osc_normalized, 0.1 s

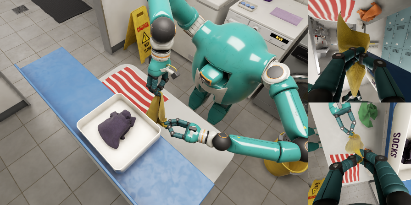R 519 -44 1231, 18 12 -98, 98 -1 18, 0, tips 0 -4 145, 12 0 146, -12 0 146. L 512 23 1032, 34 -92 -21, 94 34 2, 0, tips 0 -5 142, 12 4 143, -12 -2 148. Base. Camera 846 239 1809, -41 -37 -83, -70 72 2

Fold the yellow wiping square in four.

[0.022, 0.007, 0.012, -0.022, 0.000, 0.000, 1.00, 0.000, 0.000, 0.000, 0.000, 0.000, 0.000, 0.000, 0.000, 0.000, 0.018, -0.029, -0.023, -0.050, -0.009, 0.001, 1.00, 0.000, 0.000, 0.000, 0.000, 0.000, 0.000, 0.000, 0.000, 0.000, 0.000, 0.000, 0.000]
